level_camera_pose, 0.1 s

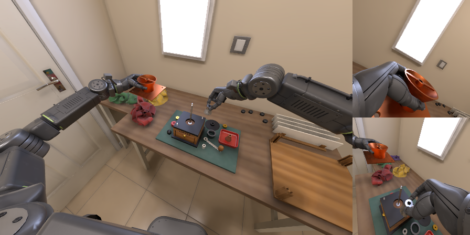R 137 305 371, -43 90 -7, -14 1 99, 5, tips 13 27 104, 13 52 105, 5 37 54, -8 35 48, -18 34 43. L -145 283 525, 97 23 -2, -6 15 -99, 62, tips 12 -1 105, 17 -81 106, 3 -68 106, -10 -71 102, -24 -85 87. Base. Camera 573, 0 70 71, 100 0 0
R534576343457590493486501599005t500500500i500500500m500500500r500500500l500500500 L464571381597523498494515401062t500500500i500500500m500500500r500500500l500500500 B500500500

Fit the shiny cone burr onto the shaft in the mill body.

R529574352457590494487500599000t501512496i502487496m500500501r500500501 L464571381597523498494515401047t501484501i500502501m501511497r500499500l500502501
